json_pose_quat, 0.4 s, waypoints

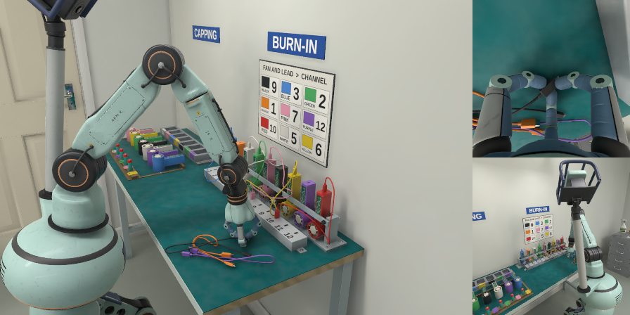R 381 -202 2, 14 -1 -99, 45 -89 7, 16, tips 0 -17 132, 14 8 130, -12 8 132. Base. Camera -134 -1077 683, 45 81 -37, 87 -49 -1
{"arm": {"position": [0.381, -0.202, 0.002], "rotation": [0.022, 0.970, 0.231, 0.068], "gripper": 0.016, "thumb": [0.000, -0.017, 0.132], "index": [0.014, 0.008, 0.130], "middle": [-0.012, 0.008, 0.132]}, "base": [0.000, 0.000, 0.000]}

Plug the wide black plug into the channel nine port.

{"arm": {"position": [0.380, -0.202, 0.032], "rotation": [0.021, 0.970, 0.231, 0.068], "gripper": 0.001, "thumb": [0.000, -0.015, 0.130], "index": [0.012, 0.007, 0.130], "middle": [-0.009, 0.004, 0.130]}}
